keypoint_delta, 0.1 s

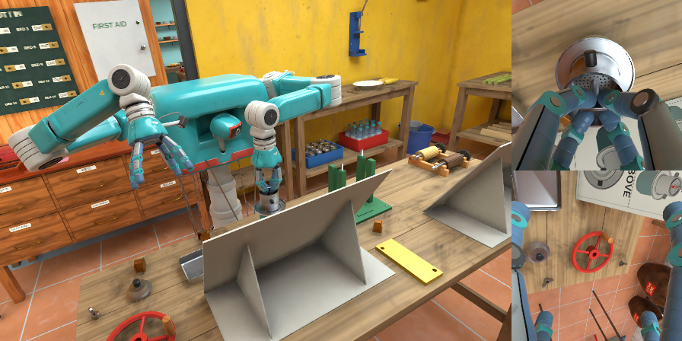R -240 264 575, 22 88 -41, -22 -37 -90, 126, tips 0 -73 123, 72 0 123, 0 72 123, -72 0 123. L -5 410 739, 0 100 1, 63 -1 78, 10, tips 0 11 123, 10 0 123, 0 -13 122, -11 0 124. Base. Camera 1358, -5 43 90, 99 11 0

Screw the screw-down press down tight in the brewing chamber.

R500500500i500500500 L500500500506501507494501492t500505500i507500500m500494501r495500499 B500500500
